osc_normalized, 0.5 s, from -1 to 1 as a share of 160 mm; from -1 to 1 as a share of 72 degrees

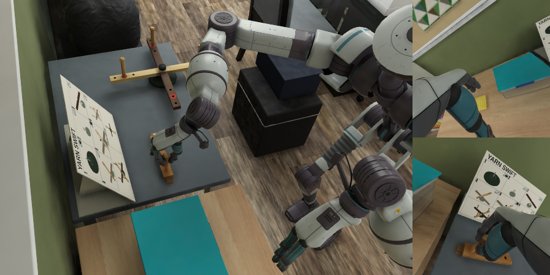R 820 -300 92, 0 0 -100, 86 -51 0, 5, tips 22 45 153, 34 70 154, 9 71 154. L 765 235 345, 0 0 -100, -100 0 0, 119, tips 22 14 152, 30 -130 154, 6 -130 154. Base. Camera 1218 364 1210, -40 -47 -78, -82 57 8

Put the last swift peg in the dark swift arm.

[-0.008, -0.009, 0.194, 0.000, 0.000, 0.000, 1.00, 0.004, 0.008, -0.001, -0.001, -0.018, 0.001, 0.001, -0.012, 0.002, 0.000, 0.000, 0.000, 0.000, 0.000, 0.000, -1.00, 0.000, 0.000, 0.000, 0.000, 0.000, 0.000, 0.000, 0.000, 0.000, 0.000, 0.000, 0.000]
